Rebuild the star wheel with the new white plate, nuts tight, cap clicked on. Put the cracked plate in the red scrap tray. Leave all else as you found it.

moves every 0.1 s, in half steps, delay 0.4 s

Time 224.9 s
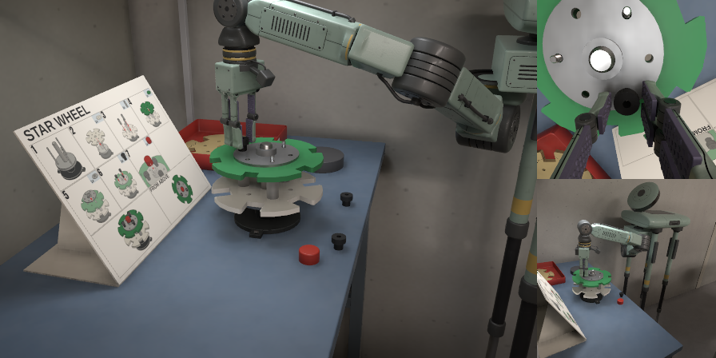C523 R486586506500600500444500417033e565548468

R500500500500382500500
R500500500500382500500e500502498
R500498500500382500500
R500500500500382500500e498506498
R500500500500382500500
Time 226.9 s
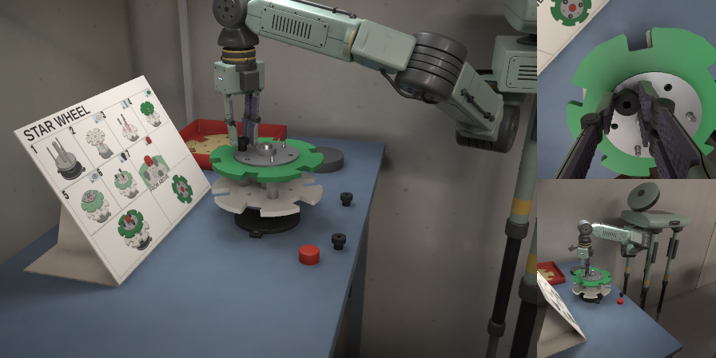C523 R486586506500600500590500545025e566546469

R500500498500616500500e488524496
R500500498498620500500
R500500498498616500500e490520498
R500500500500618500500e494510499
R500500498500620500500e502494500
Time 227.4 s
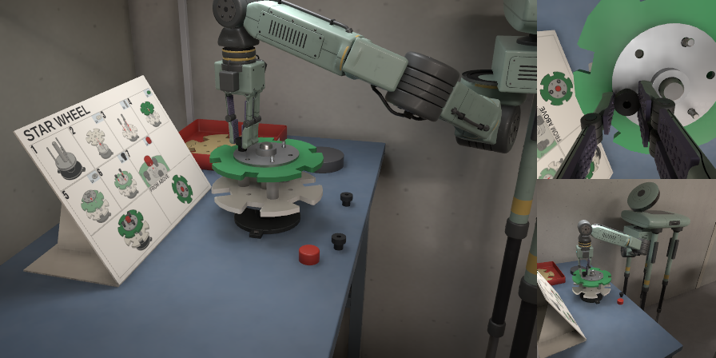C523 R486586506500600500571500430025e562555467

R498500500500618500500
R498500500500618500500e494508501
R498500500500618500500e504492501
R498500500500616500500e504494501
R498500500500618500500e500502500
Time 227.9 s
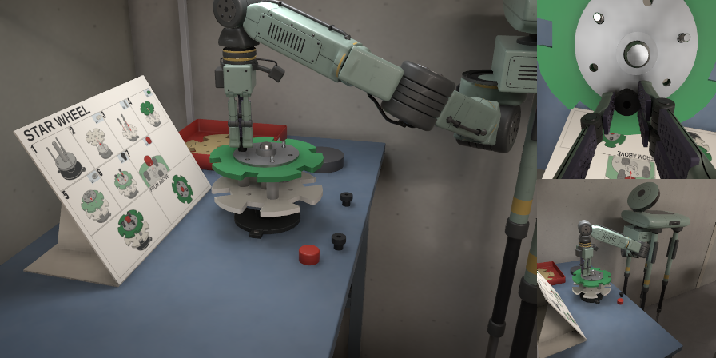C523 R486586506500600500469500405025e560558466

R498500500500616500500e502496500
R498500500500620500500e500500500
R498500500500620500500e496508499
R500500502500620500500e502496500
R500500502500620500500e500496502
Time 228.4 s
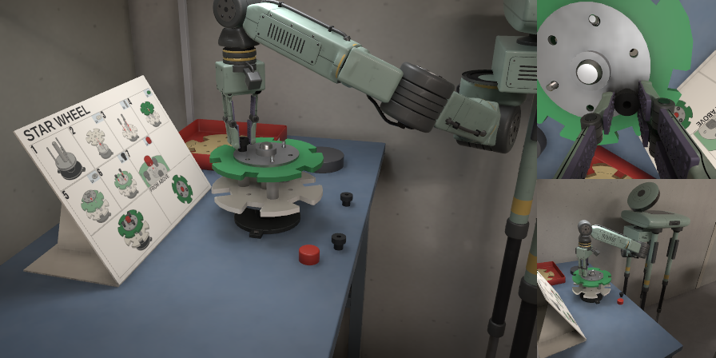C523 R486586506500600500404500473025e560557466

R500500502500618500500e498502502
R500500502500618500500e500494502
R500500502500616500500e498498502
R500500500500618500500
R500500500500604500510e490516500
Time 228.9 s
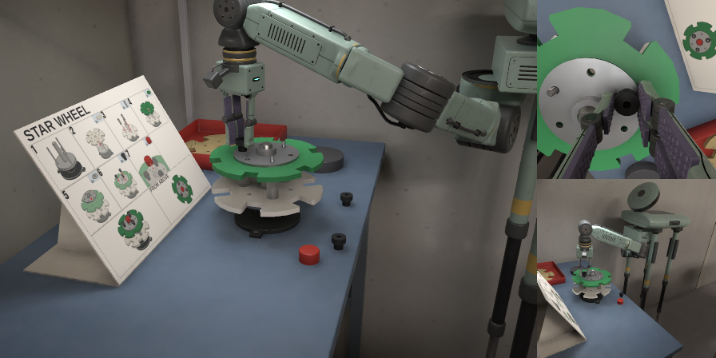C523 R486586506500600500443500582025e561558466

R500500500500522500508
R502500500500430500500e506486501
R502500500500390500500
R500500500500382500500e510476504
R500500500500382500500
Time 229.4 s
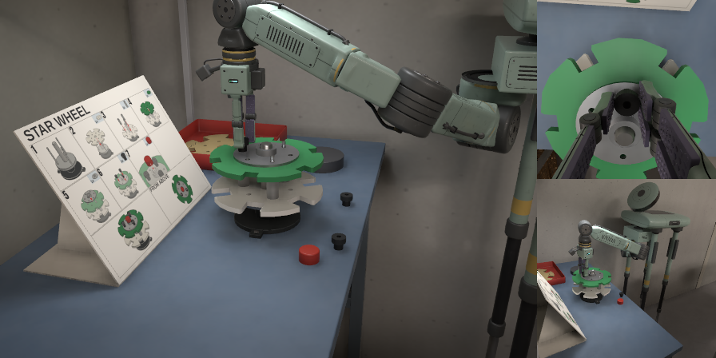C523 R486586506500600500525500597029e560559466

R500498500500382500500e512474504
R500500500500382500500
R500500500500384500500e511472506
R500500500500380500500
R500498500500382500500
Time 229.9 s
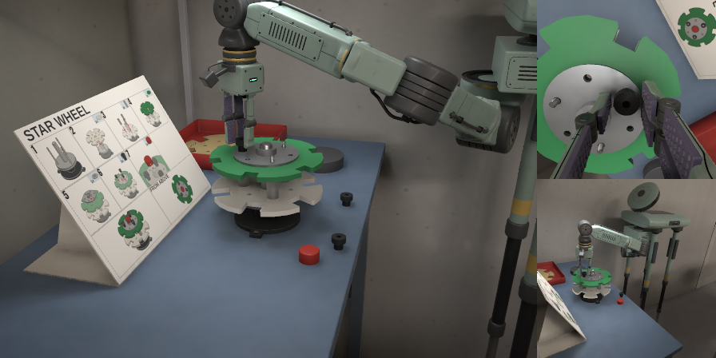C523 R486586506500600500422500563033e562553467

R500500500500382500500
R500500500500382502500
R500500500500382502500e500506498
R500500500500382500500
R498502500500384500500e498504500
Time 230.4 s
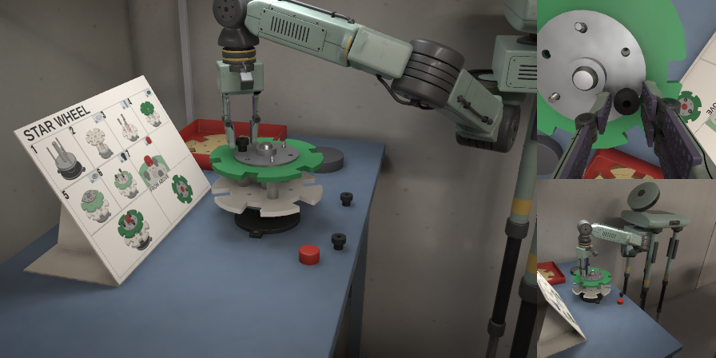C523 R486586506500600500405500469033e564548468

R500498500500382500500
R500500500500382500500e498506498
R500500500500382502500
R500502500500380502500e500500498
R500498500500380500500e500502500
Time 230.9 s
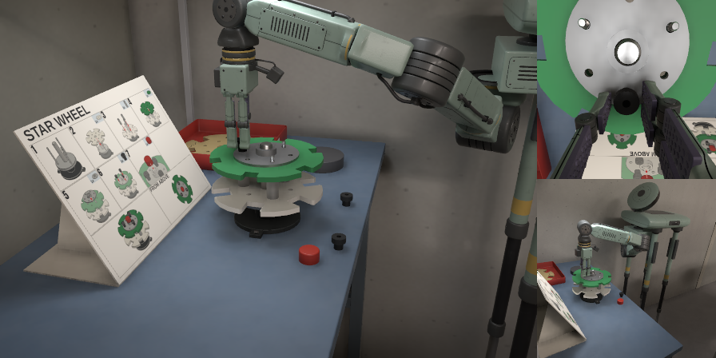C523 R486586506500600500497500400033e565547468

R500500500502382500500
R500500500500382500500e500502498
R500500500500380500500
R500500500500382500482e500502500
R500500500500382500500
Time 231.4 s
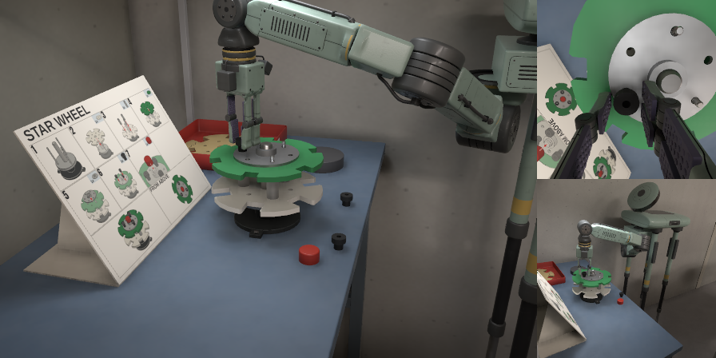C523 R486586506500600500588500452033e565548468

R500500500500400500500
R500500500500480500500
R502500498500568500500
R502500498500610500500e489524492
R502500498500618500500
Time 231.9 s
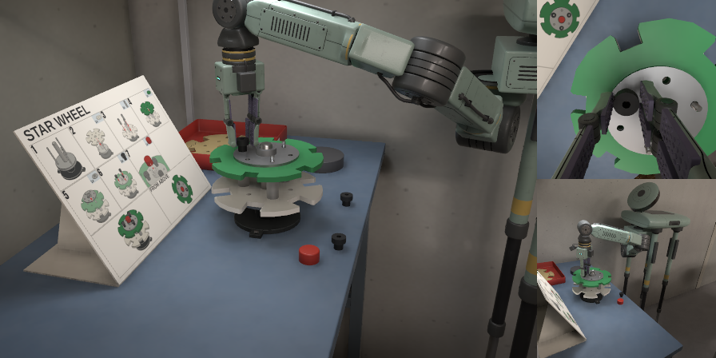C523 R486586506500600500584500554026e565547469

R500500498500620500500e489524494
R500500498500620500500
R500500498500618500500e490522496
R500500498500618500500
R500500498500620500500e490520498
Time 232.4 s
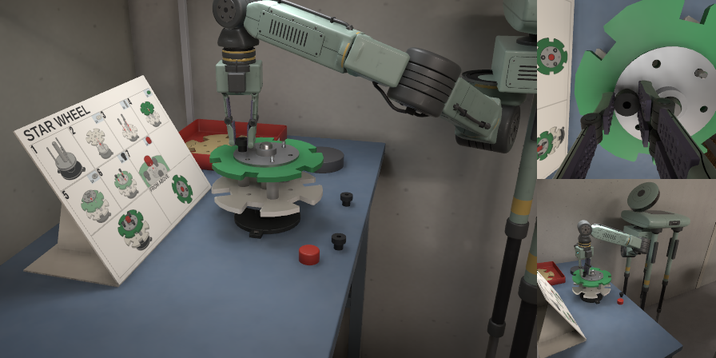C523 R486586506500600500598500479025e563552467

R498500498500618500500e500498500
R498500498500618500500e502494500
R498500498500618500500
R498500500500620500500e502496502
R498500500500618500500e506490501
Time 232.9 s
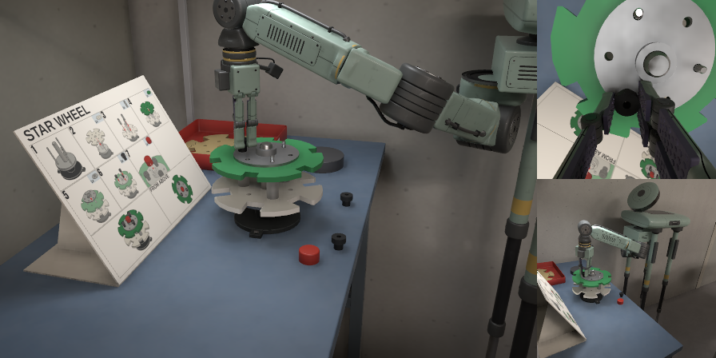C523 R486586506500600500513500401025e561557466

R498500500500618500500
R498500500500620500500e500498500
R498500500500620500500e504492501
R498500502500620500500e498504500
R498500502500618500500e502496500
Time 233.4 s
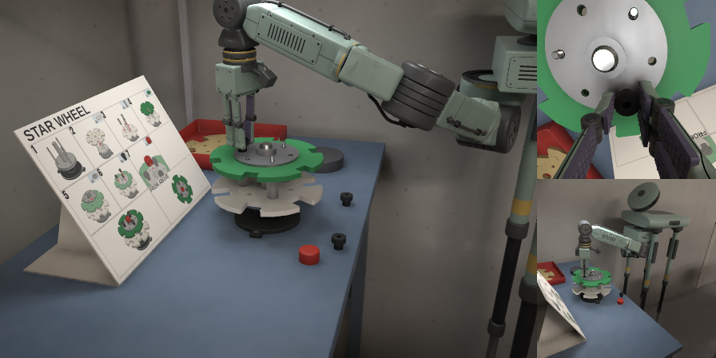C523 R486586506500600500425500434025e561557466

R500500502500620500500e502496500
R500500502500620500500e494508501
R500500502500618500500e498498502
R500500500500620500500e502494500
R500500500500618500500
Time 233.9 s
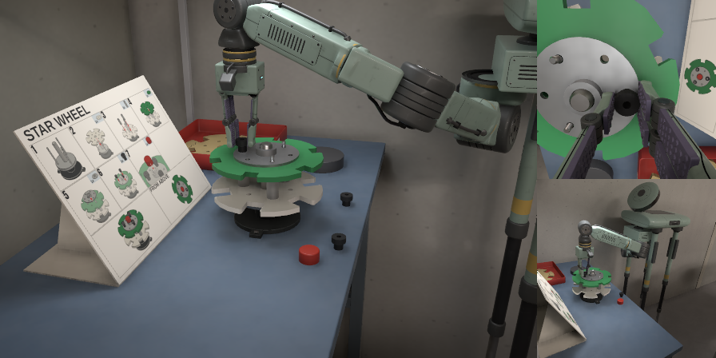C523 R486586506500600500413500549025e561557466

R500500500500602500500e494514499
R500500500500582500500
R502500500500566498500
R500500500500552498500
R500500500500530500500e500500500
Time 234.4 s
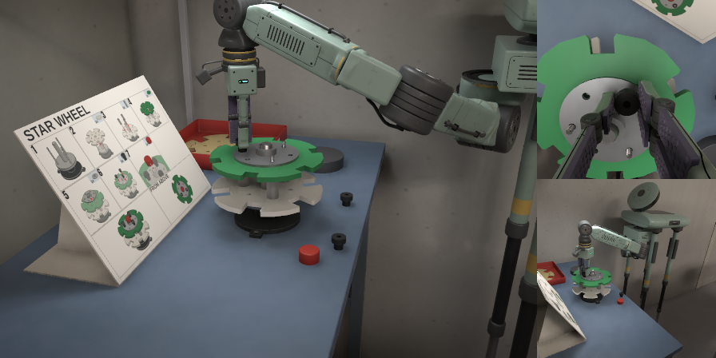C523 R486587506500600500490500599025e560558466

hold
R500500500500504500500
R500500500500504500500
hold
R500500500500502500510
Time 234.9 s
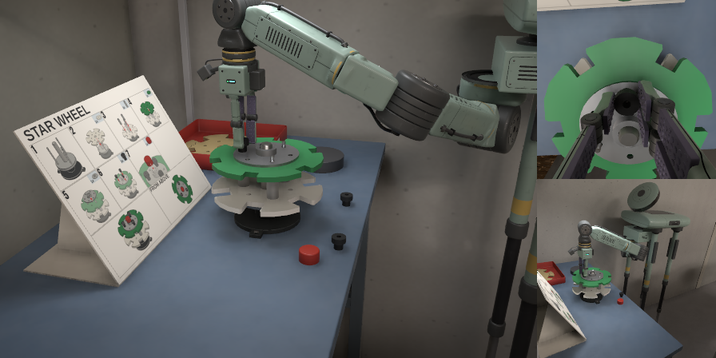C523 R486587506500600500534500594025e559561466

hold
hold
hold
hold
hold
R502480498500490500500
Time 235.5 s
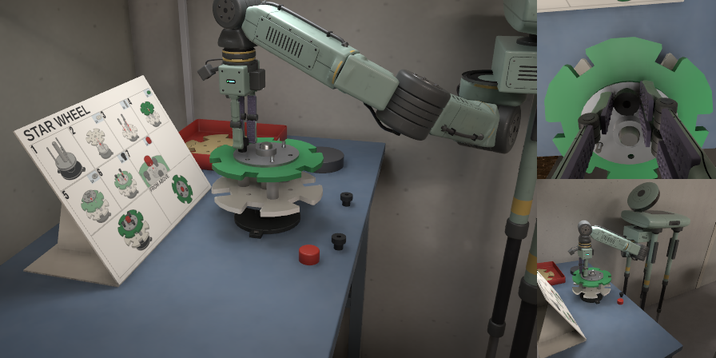C523 R486587506500600500535500594032e559561466

R507462495500472500500
R523464483500442500500e524472492
R539480470500412500500e543474474
R549490461500396500500e556478464
R551498461500392500500e560482465
R551504461500390500500e564480468
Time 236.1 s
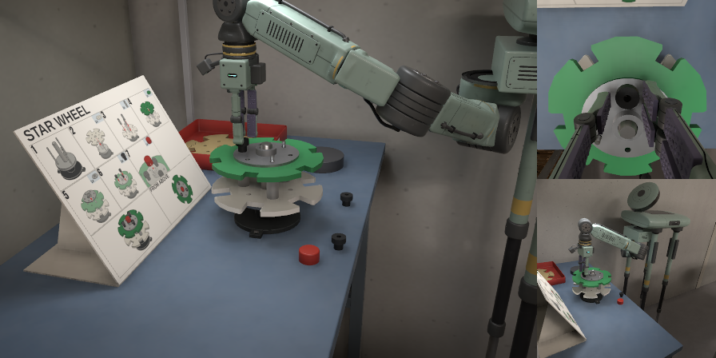C523 R486582505500600500526500597035e559558467

R553508460500392500500
R551508459502392500500e558498469
R551508461502392498500e553504472
R551512461500390498500e553506474
R551514461500390500500e555508474
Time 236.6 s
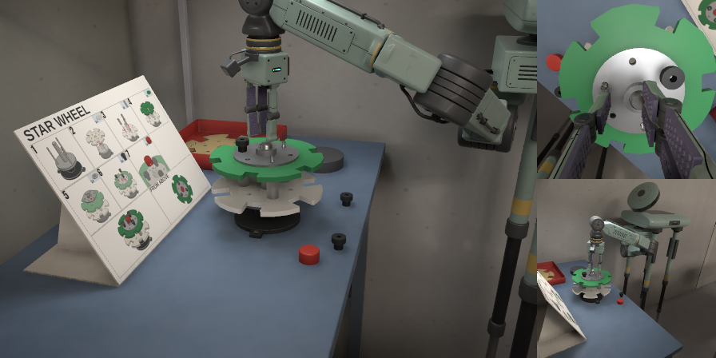C523 R500580495499600500430500571035e578552456

R548518463500390500500e560500479
R546524463500392498500e559500483
R546530465500392498500
R544538466502400500500e559510483
R546558465500432500500e566514482
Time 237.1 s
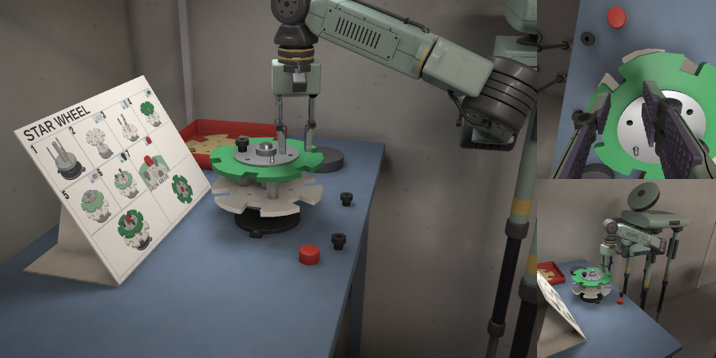C523 R514583484499600500403499477035e594553449

R546578465500468498500e564524482
R537596471e554540480
R523600479500498500500e535548481
R512580490e518538487
R505556497e509526491
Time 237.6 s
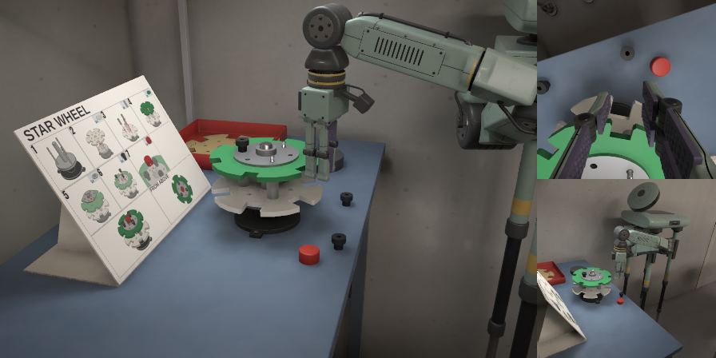C523 R527596474500600499450499414035e611556444

R502528500
R500508500
R500500500
hold
R500502500
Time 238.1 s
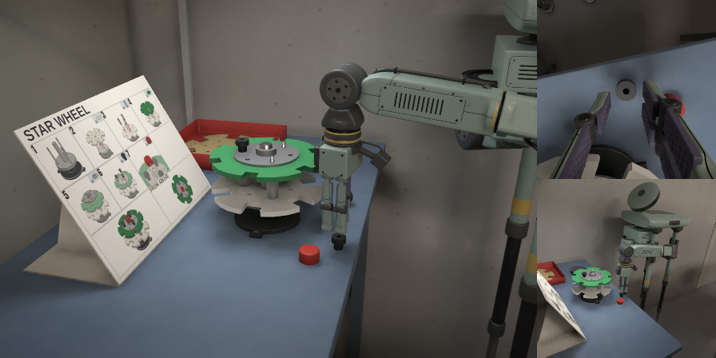C523 R531617471500600500452500412035e616565441

R500514500
R500528500
R500528500
R500520500
hold
R500504500
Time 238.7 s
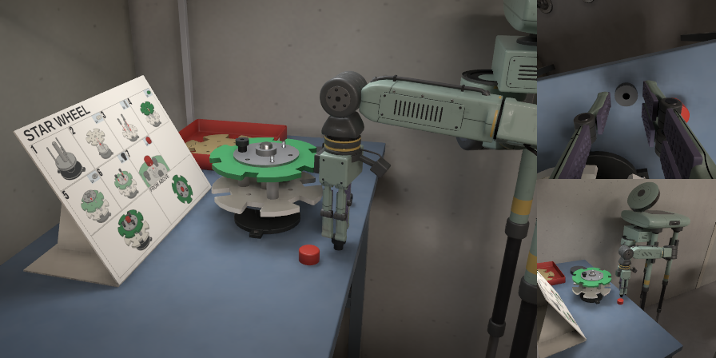C523 R531620471500600500452500412035e616567441

R500500500500500500484
hold
hold
hold
hold
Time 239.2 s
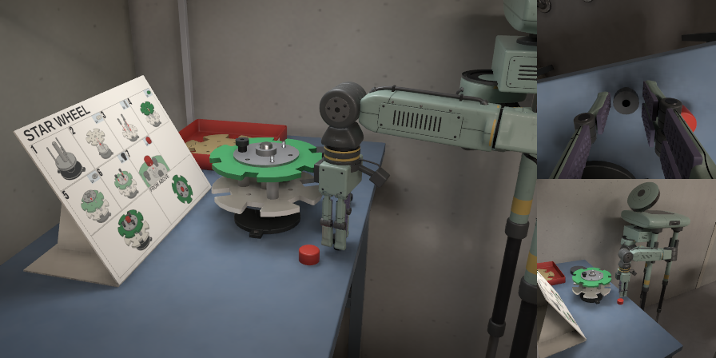C523 R531623471500600500452500412035e616568440

hold
hold
hold
R500472500500474500500e503474507
R500442500500446500500e504452513
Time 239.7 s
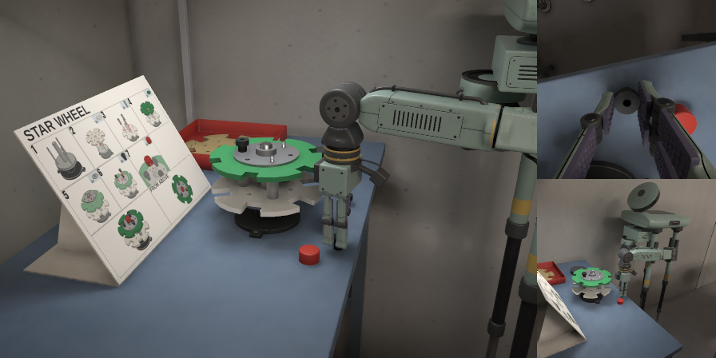C523 R531623471500600500452500412025e616568440

R498424502500420500500e501436520
R493420505500402500500e493450517
R487416508500392500500e480476509
R482418509500392500500e470484508
R475422514500392500500e460484510
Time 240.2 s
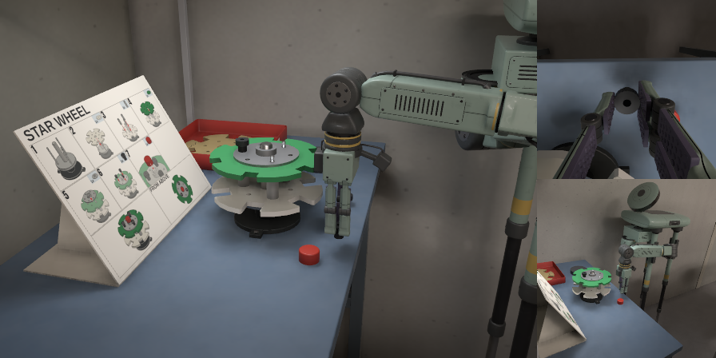C523 R531612471500600499486500401025e617559443

R468424521500390500500e448488510
R457436528500392500500e433494512
R446448534500392500500e425494516
R437462541500390500500e420494522
R432476544500390502500e419496526
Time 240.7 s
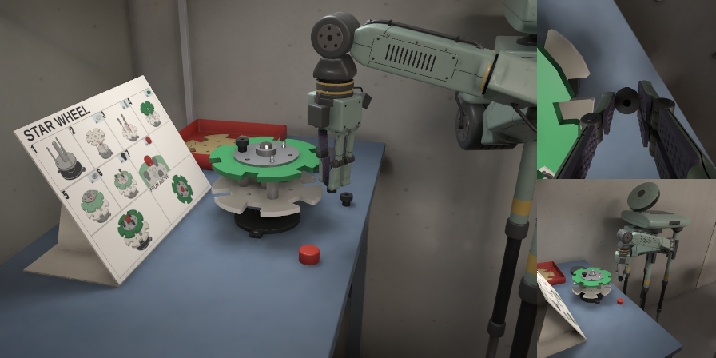C523 R526590474500600500577500436025e608554446

R428484545498392502500e421500528
R432492544500398502500e428494531
R448502534500418502500e448498524
R469512519500446502500e470506513
R485510508500472502500
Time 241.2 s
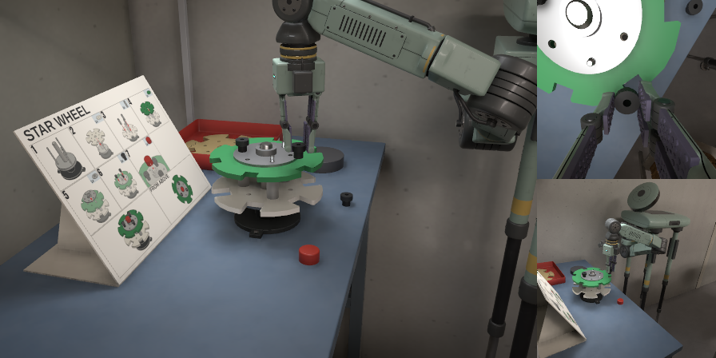C523 R509580485501600500595499532025e586552452

hold
hold
R500500500500500500500
R500502500
R500504500
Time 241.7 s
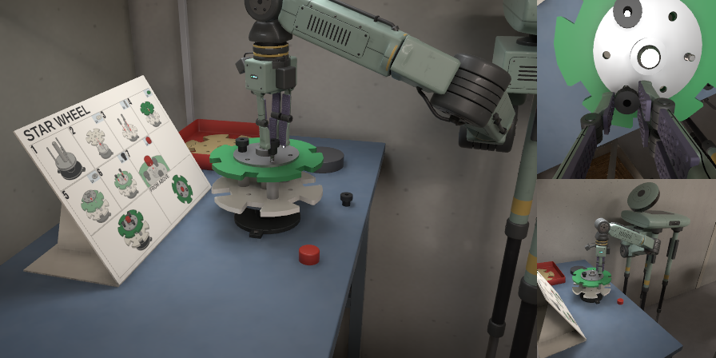C523 R501582490500600500571500570025e578552456

R500508498
R500510498
R500512500
R500512500
R500510500
R500506500
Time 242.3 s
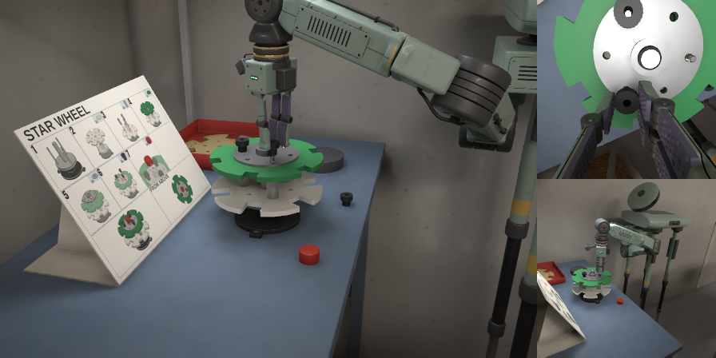C523 R501582490500600500571500570025e578553456

hold
hold
R500502500500550500500e496510497
R500502500500600500500e500502498
R500502500500620500500e498506498
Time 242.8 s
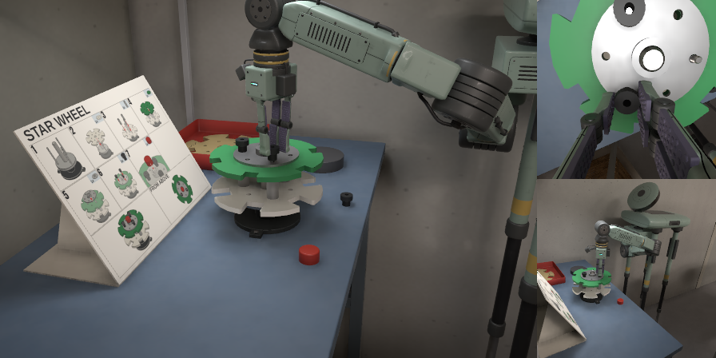C523 R501585490500600500571500570025e578554455

R500502500500622500500e494514497
R500502500500618500500e496506499
R502502500500618500500e496504499
R502502500500618500500e500498500
R502502500500620498500e498502500
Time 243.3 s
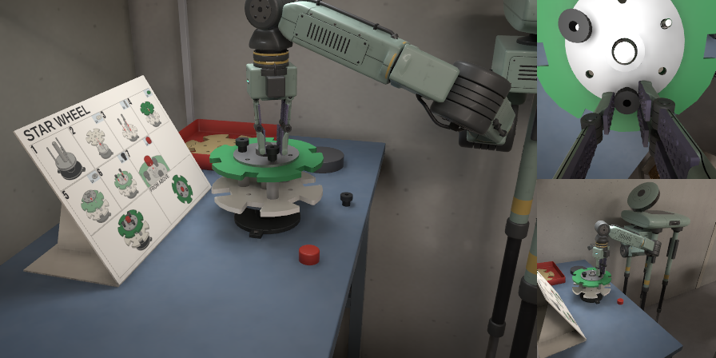C523 R501585490500600500600500496025e577556455

R502502500498620500500e504494501
R502502498500618500500e498502500
R500502498500620498500e500500500
R500502498498618498500e498500502
R500502498498618500500e500502500
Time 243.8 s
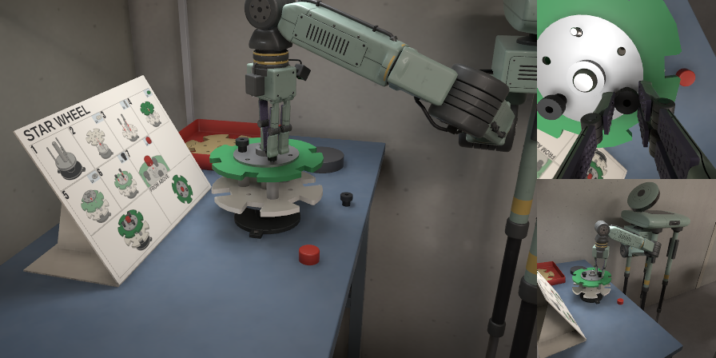C523 R501585490500600500550500414025e577556455

R500502498500622500500e502502498
R500502498500620500500e498506498
R500502498498618500500e502498500
R500502498498620500500e500500500
R500502498500620500500e504496499
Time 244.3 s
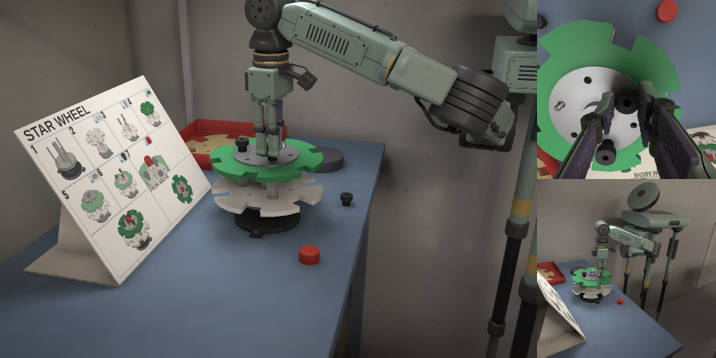C523 R501585490500600500434500425025e577556455

R498502498500618500500e500504498
R498502498500618500500e502498500
R498502498500620500500e498504500
R498502500500620500500e502502498
R498502500500620500500e500502500
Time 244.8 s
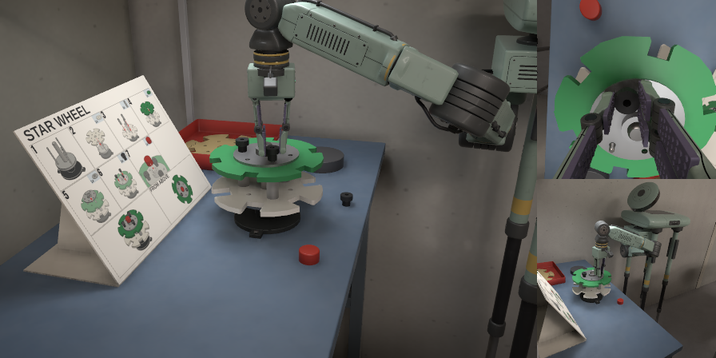C523 R501585490500600500403500525025e577556454

R500502500500620500500e494514497
R500502500500618500500e490522496
R500502500500604500510e502500498
R500502500500522500508e512480502
R500502500500432500500e515470504
